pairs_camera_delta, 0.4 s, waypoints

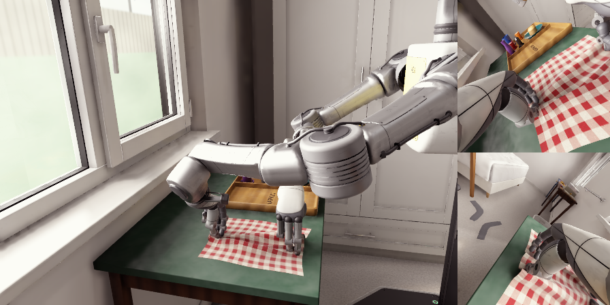R 169 231 857, 5 96 28, -32 28 -91, 22, tips 16 35 134, 26 79 135, 7 68 135, -11 44 71. L -33 225 914, 5 96 29, -31 29 -91, 7, tips 19 -49 126, 24 -67 132, 7 -77 132, -10 -44 64. Base. Camera 1242, -5 -96 -29

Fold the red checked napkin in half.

R: position x=+0 y=+2 z=+0 rotation rx=-0.1 ry=+0.0 rz=+0.0 grip=+15 thumb thumb_x=-2 thumb_y=-13 thumb_z=-1 index index_x=+0 index_y=-5 index_z=+0 middle middle_x=+0 middle_y=+8 middle_z=+0 ring ring_x=+0 ring_y=+0 ring_z=+0 | L: position x=+0 y=+0 z=+0 grip=+57 thumb thumb_x=-7 thumb_y=+40 thumb_z=+8 index index_x=+1 index_y=-23 index_z=+3 middle middle_x=+0 middle_y=-13 middle_z=+3 ring ring_x=+0 ring_y=+1 ring_z=+7 | base forward=+0 left=+0 turn_left=+0.0
